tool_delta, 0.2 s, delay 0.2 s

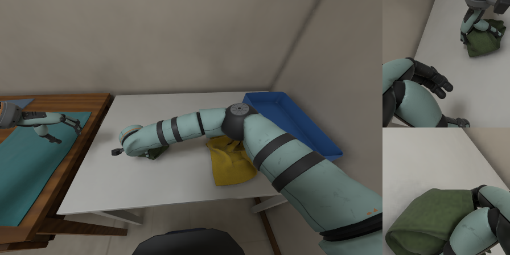R -176 483 308, 0 100 0, -12 0 99, 76, tips 13 -9 104, 17 80 105, 3 79 105. L -394 341 251, 1 100 0, -70 0 -71, 41, tips 13 -12 105, 18 -66 106, 3 -66 105. Base. Head -6 37. Camera 495, 2 76 65, 100 -2 0

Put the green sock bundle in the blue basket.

R500500499500500500484t500508501i501490500m500493500 L500500500500500500501t500501500i500500500m500500500 B500500500
